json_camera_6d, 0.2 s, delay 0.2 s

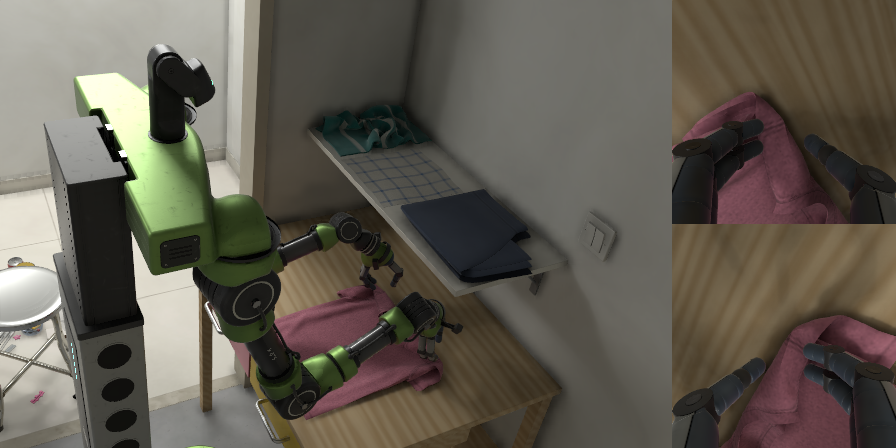R 255 315 1850, 18 71 68, -44 68 -59, 37, tips 0 -27 145, 12 27 146, -12 27 147. L 134 167 2037, 18 71 68, 97 -3 -23, 39, tips 0 29 145, 12 -28 146, -12 -28 147. Base. Camera 2104, 10 -81 -58
{"right": {"position": [0.255, 0.315, 1.850], "rotation": [0.879, 0.194, -0.435, -0.441, 0.678, -0.588], "gripper": 0.037, "thumb": [0.000, -0.027, 0.145], "index": [0.012, 0.027, 0.146], "middle": [-0.012, 0.027, 0.147]}, "left": {"position": [0.134, 0.167, 2.037], "rotation": [0.147, -0.703, 0.696, 0.972, -0.028, -0.234], "gripper": 0.039, "thumb": [0.000, 0.029, 0.145], "index": [0.012, -0.028, 0.146], "middle": [-0.012, -0.028, 0.147]}, "base": [0.000, 0.000, 0.000]}

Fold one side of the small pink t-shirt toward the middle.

{"right": {"position": [0.217, 0.310, 1.846], "rotation": [0.877, 0.187, -0.442, -0.438, 0.687, -0.579], "gripper": 0.023, "thumb": [0.000, -0.020, 0.145], "index": [0.012, 0.021, 0.146], "middle": [-0.012, 0.019, 0.147]}, "left": {"position": [0.112, 0.182, 2.009], "rotation": [0.145, -0.707, 0.692, 0.970, -0.036, -0.239], "gripper": 0.022, "thumb": [0.000, 0.020, 0.145], "index": [0.012, -0.016, 0.146], "middle": [-0.012, -0.019, 0.147]}, "base": [0.000, 0.000, 0.000]}
